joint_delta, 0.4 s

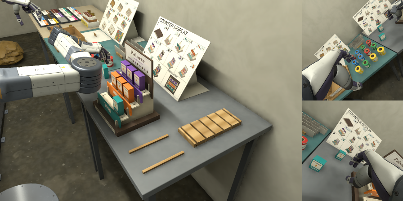R joints 80 16 -85 99 26 -104 95, 612 -29 141, 28 -12 -95, 88 -35 31, 35, tips 15 22 124, 24 72 126, 6 72 126, -10 40 66, -21 39 60. L joints 100 92 -79 114 97 -62 2, 482 395 273, 16 -7 -98, -91 37 -18, 76, tips 15 -1 125, 24 -92 125, 6 -92 125, -10 -40 66, -21 -39 59. Torso joints 652. Base. Camera 91 -929 664, 55 59 -59, 73 -68 0

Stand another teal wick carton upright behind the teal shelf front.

R485360475267472601488500t500500500i500500500m500500500r500500500l500500500 L500500500500501500500499t500500499i500500500m500500500r500500500l500500500 B500500500
